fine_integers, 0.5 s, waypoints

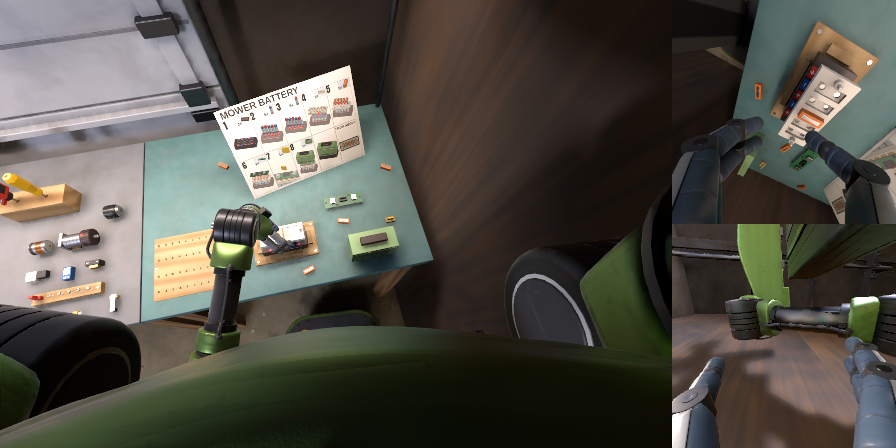R -2 -227 1275, -13 -2 99, -99 3 -13, 126, tips 0 -75 146, 12 74 147, -12 74 147. L 379 112 1009, -3 -35 -93, 89 42 -19, 45, tips 0 32 145, 12 -30 147, -12 -30 146. Base. Head -7 68. Camera 85 -7 1794, 37 -4 -93, -12 -99 0
-152,-22689,127509,-870,-1194,15443,12610,0,-7488,14557,1151,7367,14672,-1152,7367,14672,37918,11242,100867,15325,25092,-4826,4494,0,3183,14519,1151,-3009,14673,-1152,-3033,14619,0,0,0,-1200,11909

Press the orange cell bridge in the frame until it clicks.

-141,-22696,127508,-863,-1193,15443,12610,0,-7483,14560,1151,7360,14675,-1152,7360,14675,37551,11886,100377,21062,22576,-1975,4555,0,3189,14514,1151,-3090,14664,-1152,-3080,14610,1,1,0,-1214,11895
